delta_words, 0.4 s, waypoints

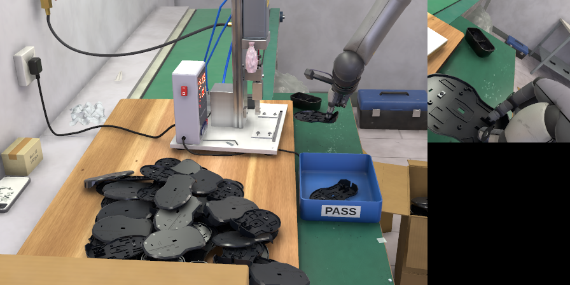R 285 611 1411, -24 97 11, 39 0 92, 5, tips 13 27 104, 13 50 106, 6 38 53, -9 36 47. Camera 670, -1 44 90, 100 3 0

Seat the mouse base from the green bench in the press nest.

R left 13 up 1 near 4 ccw 11 close 5t500507498i501492498m500500500r500500500
